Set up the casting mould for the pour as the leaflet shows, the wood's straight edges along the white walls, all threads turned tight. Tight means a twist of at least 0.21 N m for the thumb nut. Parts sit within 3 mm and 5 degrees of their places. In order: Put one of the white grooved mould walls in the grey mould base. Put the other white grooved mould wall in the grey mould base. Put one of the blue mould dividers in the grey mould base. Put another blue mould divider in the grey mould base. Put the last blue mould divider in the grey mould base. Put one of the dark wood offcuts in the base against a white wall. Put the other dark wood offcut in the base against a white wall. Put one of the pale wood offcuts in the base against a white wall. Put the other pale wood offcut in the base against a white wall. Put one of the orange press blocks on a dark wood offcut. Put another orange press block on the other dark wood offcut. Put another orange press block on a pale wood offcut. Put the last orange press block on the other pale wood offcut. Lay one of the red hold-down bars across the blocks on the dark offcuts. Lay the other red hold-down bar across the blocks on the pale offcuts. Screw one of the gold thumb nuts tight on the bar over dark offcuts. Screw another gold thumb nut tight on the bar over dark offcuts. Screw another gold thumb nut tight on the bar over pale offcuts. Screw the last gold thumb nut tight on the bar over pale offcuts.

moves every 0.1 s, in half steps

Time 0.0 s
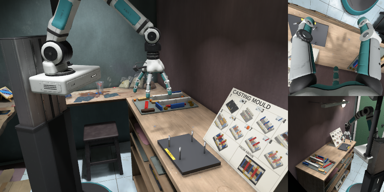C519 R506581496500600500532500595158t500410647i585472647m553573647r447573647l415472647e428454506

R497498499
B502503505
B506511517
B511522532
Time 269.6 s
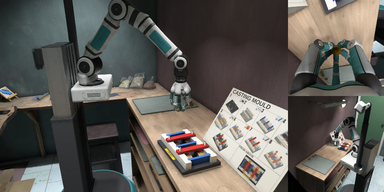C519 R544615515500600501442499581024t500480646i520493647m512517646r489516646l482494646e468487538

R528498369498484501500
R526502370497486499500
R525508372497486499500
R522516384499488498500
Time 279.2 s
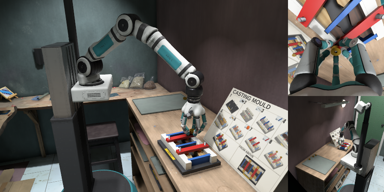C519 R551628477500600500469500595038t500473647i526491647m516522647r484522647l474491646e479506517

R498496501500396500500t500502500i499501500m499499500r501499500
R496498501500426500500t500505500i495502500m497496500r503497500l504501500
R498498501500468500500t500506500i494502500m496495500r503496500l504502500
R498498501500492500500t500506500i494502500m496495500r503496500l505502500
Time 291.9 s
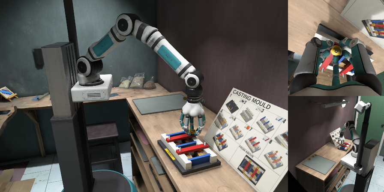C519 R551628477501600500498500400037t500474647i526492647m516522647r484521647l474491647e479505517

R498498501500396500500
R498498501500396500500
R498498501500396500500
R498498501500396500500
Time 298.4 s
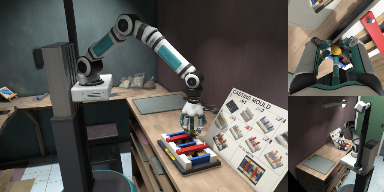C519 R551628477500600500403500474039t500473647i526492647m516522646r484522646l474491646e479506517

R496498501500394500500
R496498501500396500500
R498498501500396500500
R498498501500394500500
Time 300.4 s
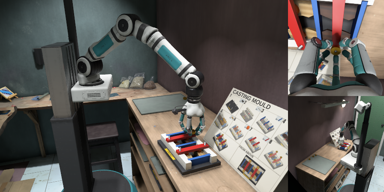C519 R551628477500600500552500586039t500473647i526492647m516522646r484522646l474491646e479506517

R498498501499394498500
R498496501499396498500
R498496501500396500500
R498498501500396500500
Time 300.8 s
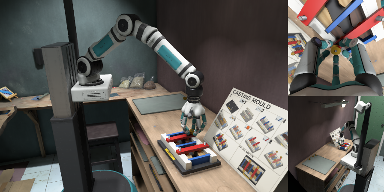C519 R551628477500600501465499594039t500473647i526492647m516522646r484522646l474491646e479506517

R498500501499400498500t500502500i498500500l501500501
R498498501499434498500t500505500i495501500m498497501r502497501l504501501
R498496501500474500500t500506500i494501500l505502500
Rt500506500i494502500m497496500r503496500l506502500
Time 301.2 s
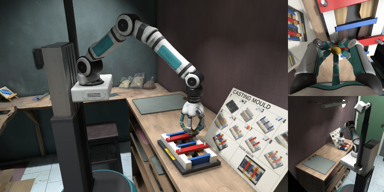C519 R551628477500600501431499572032t500478647i522493647m515520647r485520647l477493647e479506517

Rt500506500i494502500m496495500r504495500l506502500
Rt500500499i499501499m496495499r504495499l506502499
Rm496495500r502497500l502501499
R496500501500504500500t500510496i487504494m494492495r506491495l511504494
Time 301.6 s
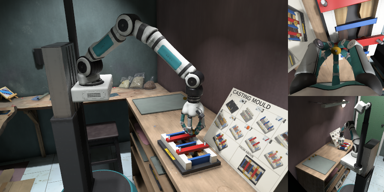C519 R551628477500600501431499573027t500478647i521493647m512516648r488517647l480493648e479506517

R498500501500538500500t500519492i476507487m488484488r512483488l521507487
R498498501500578500500t500519491i475508486m487483486r513482486l523508486
R496498501500596500500t500519489i475507485m486481485r514481485l524507485
R496498501500598500500t500521488i473508483m485479483r516479483l527508483
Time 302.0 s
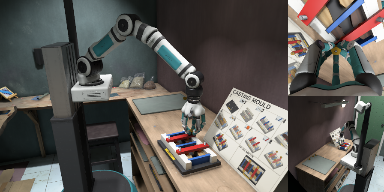C519 R551628477500600500482500598024t500480647i519495647m511516646r488516647l481494647e479506517

R496498501500600500500t500522487i470508480m483477481r517476481l529509480
R496498501500600500500t500523486i469508479m483476480r518475480l530510479
R498498501500600500500r517475479
R498496501500600500500
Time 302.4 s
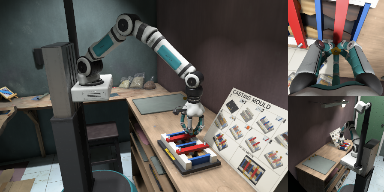C519 R551628477500600500555500584023t500481647i518495647m511516646r489516646l481494647e479506517

R498496501502600499500
R498496501502600499500
R498496501500600500500
R498496501500598500500
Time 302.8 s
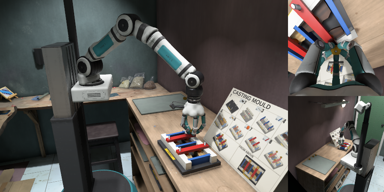C519 R551628477500600500597500523023t500481647i519495647m511516646r489516646l482494647e479506517

R496496501502598499500
R496496501502600499500
R498496501500600500500
R498496501500600500500
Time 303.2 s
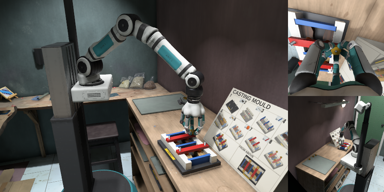C519 R551628477500600500587500450023t500481647i519495647m512515646r489516646l482494646e479506517

R496496501500600500500i469507479m482476479r516474479l530509479
R496496501500598500500
R498496501500582500500
R498496501500564500500
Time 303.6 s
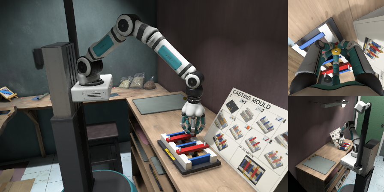C519 R551628477500600501537501407023t500481647i519494647m513515646r488516646l482495646e479506517

R498496501499554498500l530507480
R498496501499552498500
R498496501500552500500m479478479r515474480l530504480
R496496501500552500500i471512479m477480480r513473480l531501480
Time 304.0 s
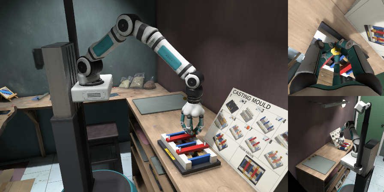C519 R551628477500600501498501400023t500481647i516490647m516512646r492518646l481499646e479506517

R496496501500552500500i472515479r511472480l532498480
R496496501500554500500i472516479m475482480r510471480l532497480
R498496501500554500500
R498496501500552500500i473517479m474483480r509471481l533496480
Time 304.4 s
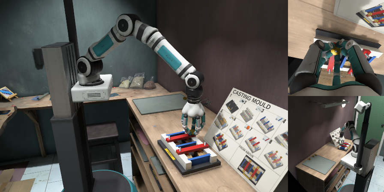C519 R551628477500600501460501409023t500481647i516490647m516512646r492518646l481498646e479506517

R496496501498540501500i473518479m473483480l533494479
R496496501498526501500
R496496501500520500500t501523486i474520479m472484480r508470480l534493479
R496496501500520500500t501523486m472485480r507470480l534492479
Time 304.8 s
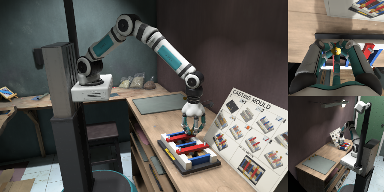C519 R551628477500600501444500417023t500481647i517490647m516512646r492517646l481498646e479506517

R498498501500494500500t501523486i474521479m471485480l534491479
hold
Rt501523486i474521479m471485480r508470480l534491478
hold
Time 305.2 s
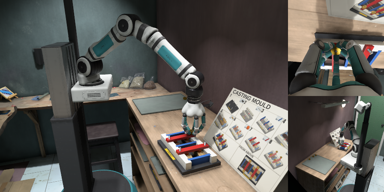C519 R551628476500600501448501415023t500481647i517492647m514513646r490516646l481495647e479506517

hold
R496494501498490501500t501515492i482509489m484487488r509483489l523499487
R494492502498480501500t500503499i497502499m497498499r502497499l504500499
R494492502500486500500t500499500i500499500m501500500r501501500l500501500
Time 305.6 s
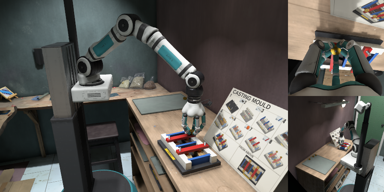C519 R551628476500600500456500410025t500479647i518492647m514515647r488517647l480494647e479506517

Ri500499500l500501500
Rt500500499i500500499m500500499r500500499l500500499
Rt500500499m500500499r500501499l499500499
Rt500497499i502499498m501503499r498503499l496499499
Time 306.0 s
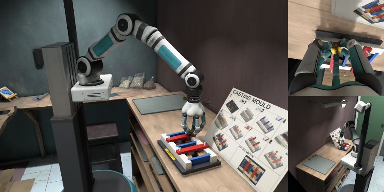C519 R551627477500600500457500410029t500477647i521491648m516516647r488518646l479494647e479505517

Rt500494499i505499498m502506499r496505500l494498500
Ri506500498m501507499l495498500
Rt500498500i504501500m500504501r498502501
R498488505l499499500
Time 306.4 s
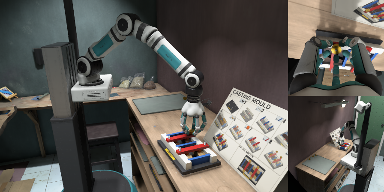C519 R551627477500600500456500410039t500472646i526491646m517522646r485522646l474492647e479505517

R496460514i500501501m499500501r499500500
R490438538500496500500m499500500r499500500
R481440579500484500500
R479456614500468500500
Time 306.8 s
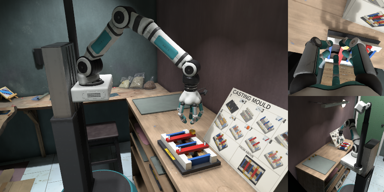C519 R549616489500600500464500407039t500473647i526491647m516522647r484522646l474492647e474497524

R482472629500450500500
R488482634500434500500
R493488634500424500500
R496492633500416500500
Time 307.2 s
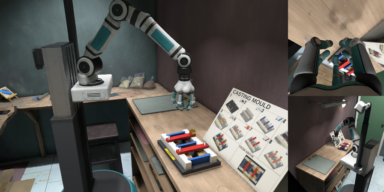C519 R547612518500600499516499401039t500473647i526491647m516522647r484522646l474492647e469488537

R498496632501410502500
R503500633501406502500
R507504633500402500500
R511506632502400499500
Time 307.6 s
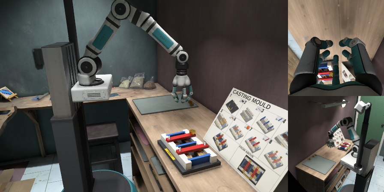C519 R549613548500600499578499437039t500473647i526491647m516522647r484522646l474492647e468487549

R513506631503398501500
R517508630501396502500
R520512629500396500500
R522514628502398499500
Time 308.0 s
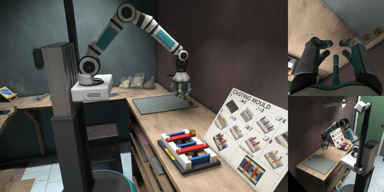C519 R554616577500600499599500511039t500473647i526491647m516522647r484522646l474492647e473490561

R524516627502400499500
R526520627502402499500
R527522624500404500500
R531526623500408500500
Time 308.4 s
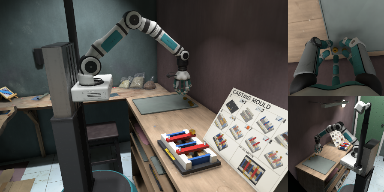C519 R559620602500600499572501570039t500473647i526491647m516522647r484522646l474492647e479500574

R535530621502416499500
R537538616502422499500
R536548608502428499500
R532554590502442499500
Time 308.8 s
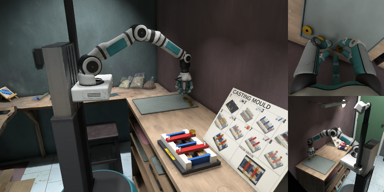C519 R569630631500600499513501599039t500473647i526491647m516522647r484522646l474492647e487518588

R521556558502464499500
R510548528501484497500
R505524507
hold
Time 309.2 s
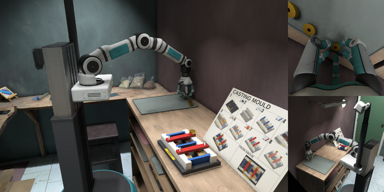C519 R571639637500600499501501600039t500473647i526491647m516522647r484522646l474492647e491531593

R499496496502500499500
hold
hold
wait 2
R498496494
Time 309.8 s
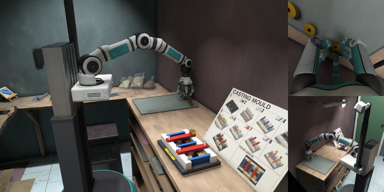C519 R571639637500600500501500600039t500473647i526491647m516522647r484522646l474492647e491530593

hold
hold
hold
R499502498
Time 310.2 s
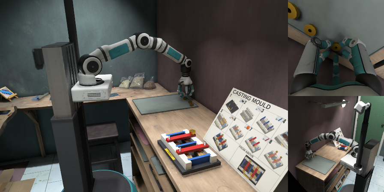C519 R571639636501600500501500600039t500473647i526491647m516522647r484522646l474492647e491530592

R497508499
R497514499
R497518499
R490512495
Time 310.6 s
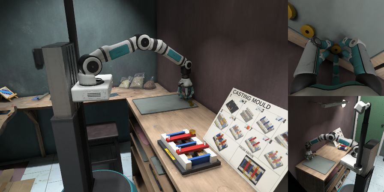C519 R571642636500600500501500600039t500473647i526491647m516522647r484522646l474492647e491532593

R480502492
R478496493
R480498492
R495502498
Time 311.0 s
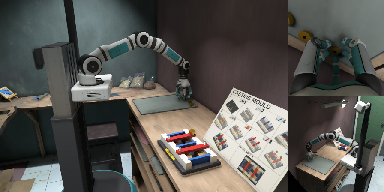C519 R567643635501600500501500600039t500473647i526491647m516522647r484522646l474492647e490528592

R506504500
R506504500
hold
hold
Rt500502500i498501500m499499500r501499500l502500500
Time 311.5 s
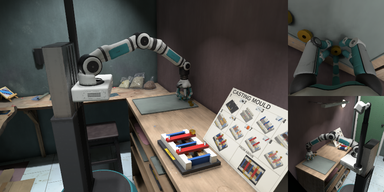C519 R569644636500600500501500600039t500473647i526491647m516522647r484522646l474492647e491530593

Rt500505500i495502500m497496500r503496500l505501500
hold
Rt500505500i495502500m497496500r503496500l505502500
Rt500505500i495502500m497496500r503496500l505502500
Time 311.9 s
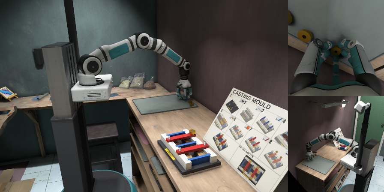C519 R569644636500600500501500600031t500477647i522493647m514519647r486519647l478493647e490530593

Rt500505500i495501500m497496500r503496500l505502500
Rt500501499i498500499m499498499r501499499l502501499
Rt500505497i493502496m495494496r504494496l508502496
Rt500509495i488504493m492489493r508489493l513504493
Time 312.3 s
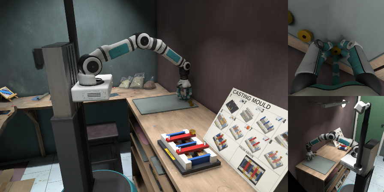C519 R569644636500600500501500600026t500480647i519494647m512517647r488517646l480493647e490530593

Rt500511494i485505491m490487491r509487492l516505491
hold
Ri486505492
hold
hold
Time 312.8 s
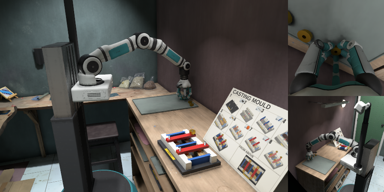C519 R569644636500600500501500600025t500481646i518494646m512517646r488517646l480494647e491530593

R496466489
R492438471
R482428436500498500500
R474436403500496500500
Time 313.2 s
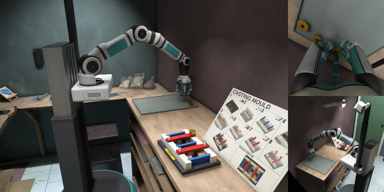C519 R567634629501600500501500600025t500481646i518494646m512517646r488517646l480494647e488519588

R470446386500494500500
R468458380501490502500
R467466378499488503500
R466470376498488501500
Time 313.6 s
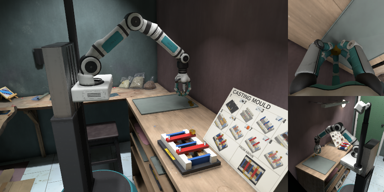C519 R559623600501600500493500600025t500481646i518494646m512517646r488517646l480494647e481502575

R466476374498486501500
R466478374498486501500
R466480374498486501500i487505493m492487492
R468482374498484501500
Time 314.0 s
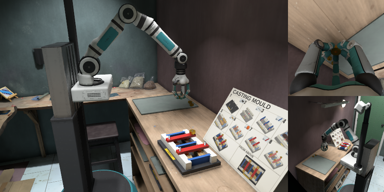C519 R551619573501600500482500598025t500481646i518494646m512517646r488517646l480494647e474492562

R467484372498484501500
R466486374500484500500
R466488374500484500500
R465490372498484501500
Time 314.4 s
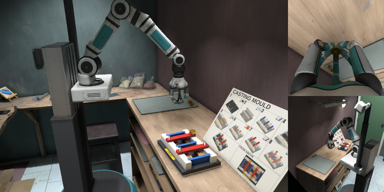C519 R545617548501600501471499596025t500481646i518494646m512517646r488517646l480494647e468486550

R467490372498484501500
R468492374498484501500
R466494374498484501500
R466496374498486501500
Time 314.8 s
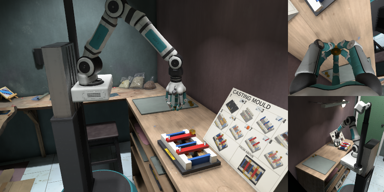C519 R536615517500600501458499591025t500481646i518494646m512516646r488517646l480494647e463484540

R468498374498486501500
R468500374498486501500
R466502374498488501500
R466506374498488501500
